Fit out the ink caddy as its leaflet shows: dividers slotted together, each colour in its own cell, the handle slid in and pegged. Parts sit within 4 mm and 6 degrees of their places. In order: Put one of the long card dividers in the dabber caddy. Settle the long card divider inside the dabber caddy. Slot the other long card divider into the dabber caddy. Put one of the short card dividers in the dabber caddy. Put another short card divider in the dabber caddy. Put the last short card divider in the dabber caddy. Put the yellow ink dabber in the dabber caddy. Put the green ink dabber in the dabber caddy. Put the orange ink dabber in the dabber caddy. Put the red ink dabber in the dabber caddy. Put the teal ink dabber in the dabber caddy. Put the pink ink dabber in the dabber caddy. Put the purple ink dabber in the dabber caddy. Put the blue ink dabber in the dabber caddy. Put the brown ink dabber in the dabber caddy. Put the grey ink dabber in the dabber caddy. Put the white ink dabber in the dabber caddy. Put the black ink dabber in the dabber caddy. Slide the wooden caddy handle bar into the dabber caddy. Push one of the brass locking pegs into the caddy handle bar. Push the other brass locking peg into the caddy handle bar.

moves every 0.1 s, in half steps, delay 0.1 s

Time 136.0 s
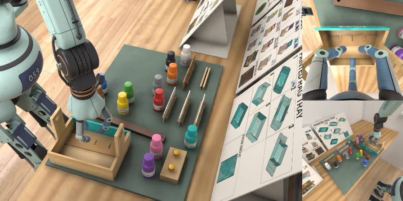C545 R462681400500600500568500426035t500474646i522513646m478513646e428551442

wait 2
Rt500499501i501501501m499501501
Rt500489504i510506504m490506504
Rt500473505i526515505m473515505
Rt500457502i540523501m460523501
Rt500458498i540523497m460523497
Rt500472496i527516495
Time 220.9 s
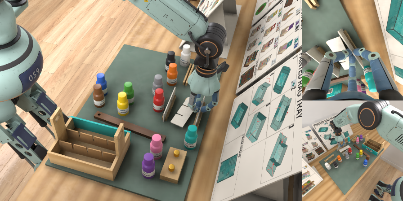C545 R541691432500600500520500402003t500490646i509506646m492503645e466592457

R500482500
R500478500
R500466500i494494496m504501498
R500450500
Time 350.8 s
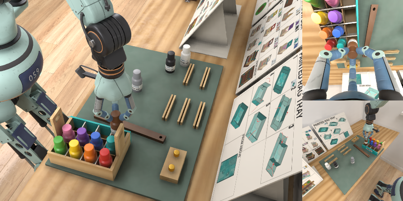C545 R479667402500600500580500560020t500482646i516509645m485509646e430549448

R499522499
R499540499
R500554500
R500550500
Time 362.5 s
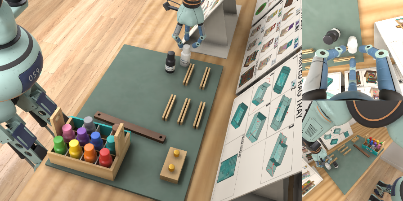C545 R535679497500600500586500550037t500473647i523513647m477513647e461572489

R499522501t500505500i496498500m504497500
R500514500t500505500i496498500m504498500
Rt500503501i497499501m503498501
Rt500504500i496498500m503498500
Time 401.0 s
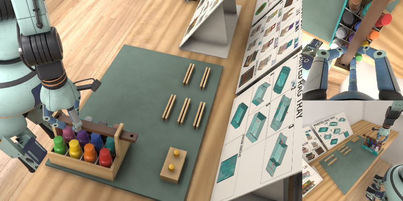C545 R450671399508600501468504405028t500475647i518510645m483511645e424535439

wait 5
R501500501
hold
hold
R499500501
R499500501499502499500
R499502501
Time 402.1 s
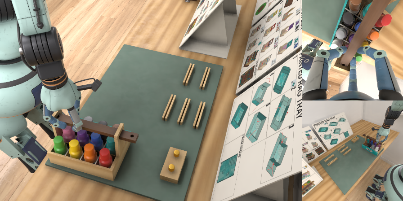C545 R450671399508600501467504406028t500475647i518510645m483511645e424535440

R497502503
R500500500
hold
hold
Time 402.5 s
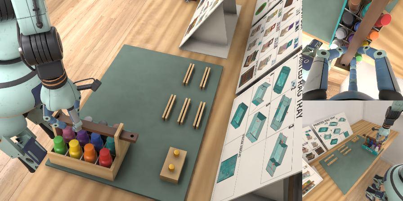C545 R450671399508600501467504406028t500475646i518510645m484512645e424535440

hold
hold
hold
R499502501
hold
R500500500
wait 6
R501502501
hold
R500500500
hold
hold
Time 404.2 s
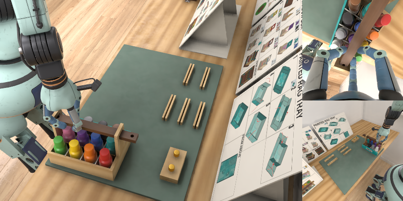C545 R450671399509600501467504406028t500475646i518510645m483512645e424535440

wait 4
R501502501501500499500
hold
R500500500500500500500
hold
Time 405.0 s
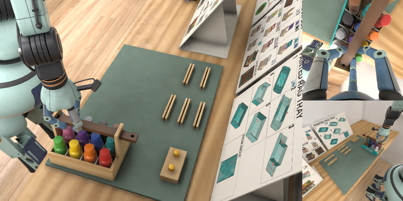C545 R450671399509600501467504406028t500475646i518510645m483512645e424535439

R501502501
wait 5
R499500501
R497500503
R494500503
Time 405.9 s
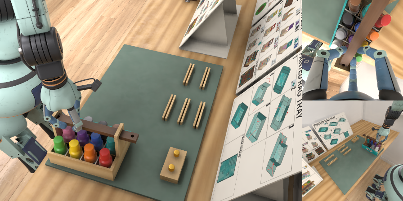C545 R450671399509600501467504406028t500476646i518510645m484512645e424535440

R500500500
hold
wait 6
R499500501
R496500501500502500500
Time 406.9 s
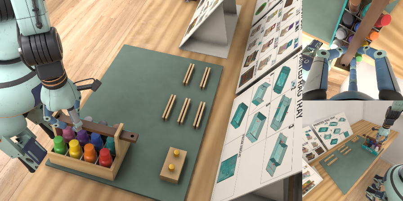C545 R450671399509600501467504406028t500476646i518510645m483512645e424535439

R494500503
R494500503
R500500500
Ri499496499m497493499
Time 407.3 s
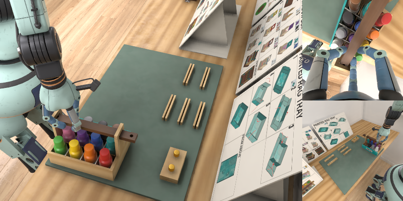C545 R449671399509600501467504406028t500476646i518510645m484512645e424535440

hold
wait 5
R501498501
R500498503
hold
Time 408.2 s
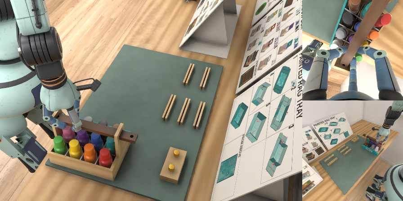C545 R450671399509600501467504406028t500476646i518511645m483512645e424535440

R499500501
R499502501
R497502503
hold
R500500500
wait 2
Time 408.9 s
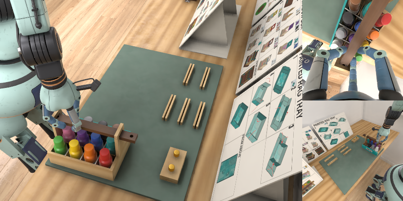C545 R450671399509600501467504406028t500476646i518511645m483512645e424535439

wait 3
R501502501499500499500t500506498i500497500m499497500
R503502500t500502500i500499500m500499500
R516500496500498503500t500499500i501501500m499501500
R529502492500498508500t500496500i503501500m497501500
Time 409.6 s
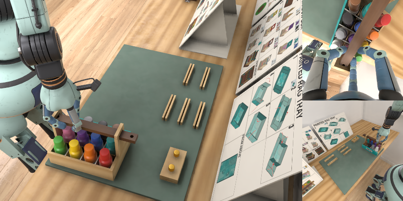C545 R451671399508600501467504406029t500475647i518511645m483513645e424535439

R534502490497496511500t500495499i506503500m494503500
R531500490497496511500t500494500i508503501m492503501
R517500495t500497500
Ri504502501
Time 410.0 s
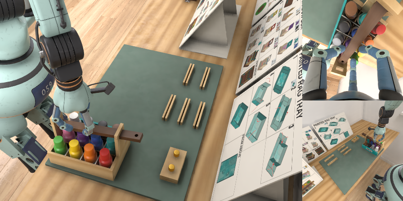C545 R456671397501600500469500405043t500469647i525514646m476515646e429537438

Ri502501501m497500501
Rt500510500i492496501m504497501
Rt500502500i499499500m501498500
Rt500505499i494496498m507496498
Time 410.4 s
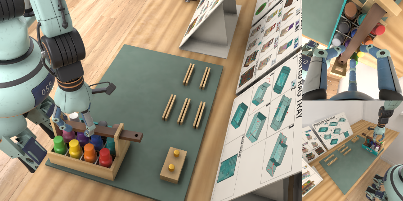C545 R456671397501600500469500405037t500474647i522513647m476514647e429537438

Rt500505500i496497500m505497500
Rt500505500i497498500m504498500
Rt500504500i497499501m502498501
Rt500502499i497499499m503498499
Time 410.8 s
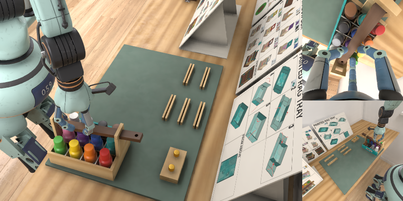C545 R456671397501600500469500405028t500478646i519511646m481511646e429537438

Rt500505498i493496497m507496497
Rt500509497i489494495m511494495
hold
Rt500506498
Rt500503498i498496498m500500501
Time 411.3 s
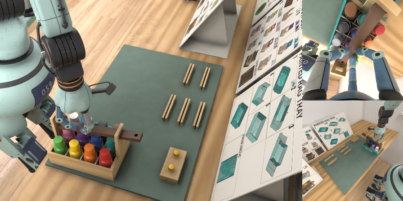C545 R456671397501600500469500405013t500483645i512510644m491505642e429537438

Rt500501499i500497499m496502502
Rt500499500i502498501m495503503
Ri503499501m495503502
R500498500t500498501i504499502m495503502
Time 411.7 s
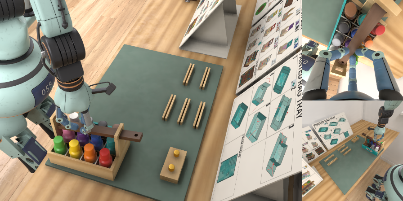C545 R456671397501600500469500405017t500481645i513510645m487507644e429537438

R500494500t500494501i508502501m492504502
R504496499500500497500t500489501i511505501m489507501
R509500497499500493500t500489501i511506501m489507501
R511504495497500491500i508505501m492505501
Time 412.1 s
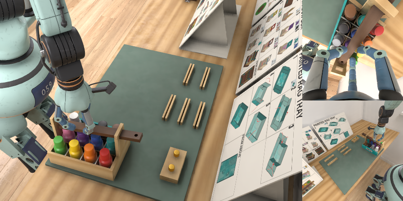C545 R457671396503600499469500405038t500472646i523513646m477513646e428537438

R513506493496500490500
R511510495497500491500
R504514499
R500514500499500499500t500503499i496498499m504497499
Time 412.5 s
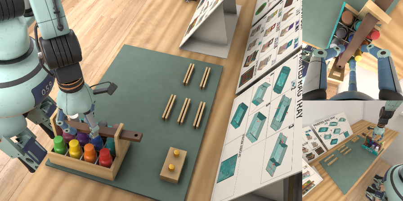C545 R460673395509600498469500405046t500469647i527516647m473516647e429538437

R500510500t500507498i492495497m508495497
Rt500502499i498498499m503498499
Rt500499501i502501501m498501501
R500500500t500502501i499500502m501499502
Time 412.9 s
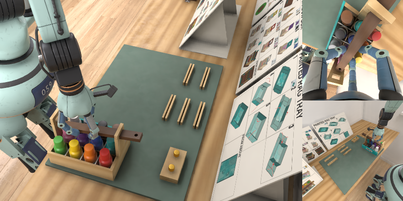C545 R460674395509600497469500405038t500472646i523513645m477513646e430538436

Ri498499501
Rt500505500i496498500m504498500
Rt500501500i496497500m505497500
Rt500502499i498498499m504498498
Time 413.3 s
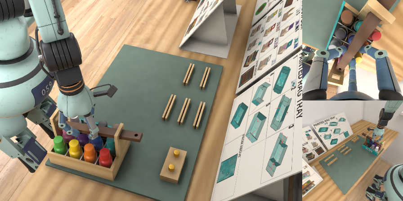C545 R460674395509600497469500405034t500475647i521512647m479513647e430538436

Rt500505498i494496498m507495497
Rt500508497i494496496m507495496
Rt500508497i494496497
Rt500508497i496496498m504495498
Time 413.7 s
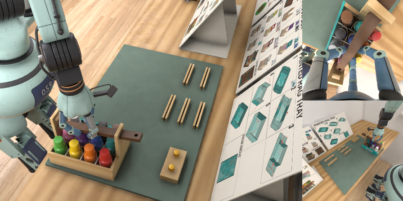C545 R460674395509600497469500405027t500475646i517511645m484511646e430538436

Ri498496499m502495499
Rt500507498
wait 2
R501498499503500503500i499495499m502494498
R504494499504500507500
R504488499507500513500
R503484500508500517500
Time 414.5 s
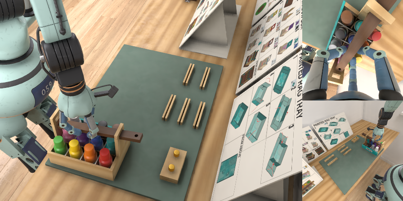C545 R460673395505600499469501405027t500475647i517511645m484511645e430539436

R503486500507500516500t500508497i500495499m501494499
R501492499505500511500
R500496500503500506500
hold
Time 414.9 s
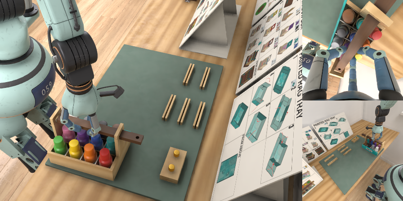C545 R460671395495600504469502405027t500475647i517510645m483511646e432540436

hold
hold
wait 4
R497502500499500499500
R494502500499500496500
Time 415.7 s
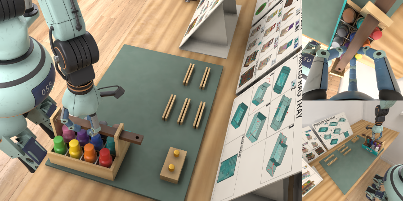C545 R460671395495600503469502405027t500475647i517510645m483511646e432539436

R494502503
R496502501499500499500m500494499
R497502500499500499500
hold
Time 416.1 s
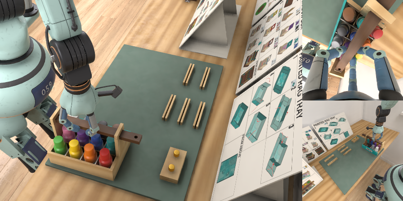C545 R459671396497600503469502405027t500475647i517510645m483510646e431539436

R500500500
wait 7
R497500500
R496500501
R494500503
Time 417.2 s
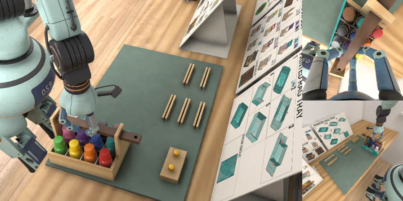C545 R459671396497600503469502405027t500475647i517510645m483510646e431539436

R491500503
R491500503
R490500504
R491500503
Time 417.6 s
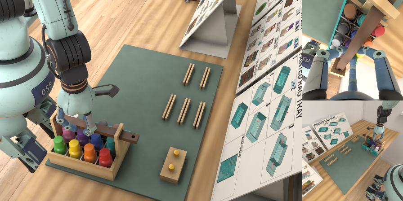C545 R457671396497600503469502405027t500475647i517510645m483510646e430538437

R496500501
hold
hold
R494500503
R487500504
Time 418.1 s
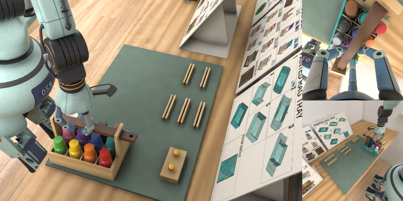C545 R456671397497600503469502405027t500475647i517510645m483510646e429538437

R483500505
R481500506
R483500505
R484500504
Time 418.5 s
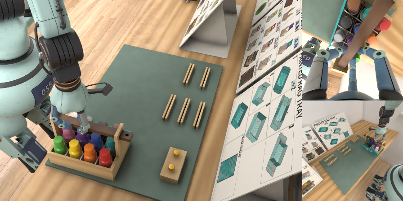C545 R452671398497600503469502405027t500475647i517510645m483510646e428537438

hold
hold
hold
hold
hold
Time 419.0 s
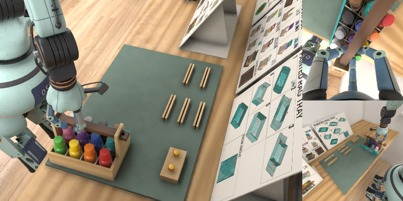C545 R451671398497600503469502405027t500475647i517510645m483510646e427537438

R503500500
R504500499
R504500499
hold
hold
